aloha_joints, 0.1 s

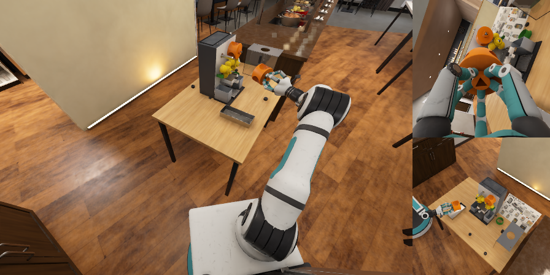R joints 39 52 75 107 68 80, 795 -316 324, 92 39 -1, -20 45 -87, 29, tips 0 -23 145, 21 -7 145, 13 18 145, -13 18 145, -22 -7 145. Torso joints 603. Base. Head -9 52. Camera 18 172 823, 61 -9 -78, -15 -99 0
[0.687, 0.905, 1.303, 1.867, 1.182, 1.391, 0.18, 0.000, -0.023, 0.145, 0.021, -0.007, 0.145, 0.013, 0.018, 0.145, -0.013, 0.018, 0.145, -0.022, -0.007, 0.145, 0.603, 0.000, 0.000, 0.000, -0.150, 0.900]

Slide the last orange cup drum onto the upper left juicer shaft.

[0.687, 0.905, 1.304, 1.870, 1.185, 1.389, 0.09, 0.000, 0.000, 0.130, -0.011, -0.001, 0.123, -0.005, -0.006, 0.125, 0.005, -0.004, 0.127, 0.008, -0.002, 0.125, 0.603, 0.001, -0.035, 0.040, -0.149, 0.900]
